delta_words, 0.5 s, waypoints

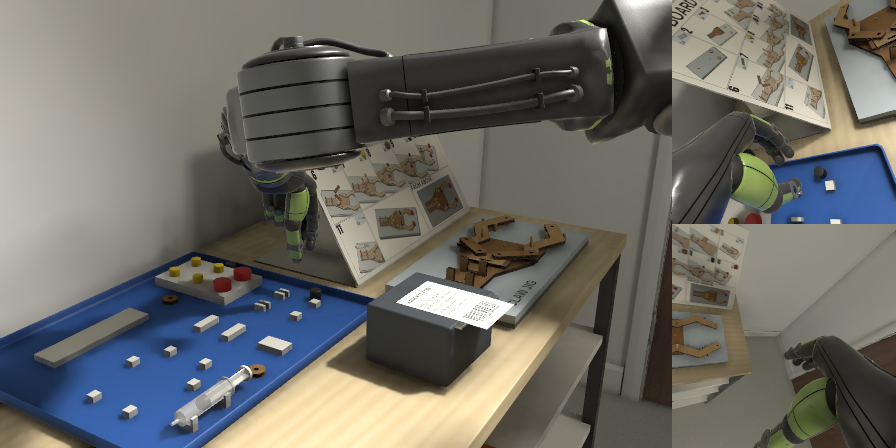R 532 88 1046, 0 100 0, -29 0 96, 96, tips 15 -12 123, 21 106 124, 4 106 125, -13 107 122, -28 104 102. L -47 368 952, 5 100 3, -20 3 -98, 24, tips 15 -28 124, 23 -66 125, 6 -66 125, -10 -40 66, -21 -39 59. Base. Camera 450, 0 33 94, 100 0 0

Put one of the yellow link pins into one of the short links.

R right 0 L left 145 down 18 away 26 tipaway 1 ccw 30 tipleft 3 open 1t500500500i500500500m500500500r500500500l500500500 B500500500
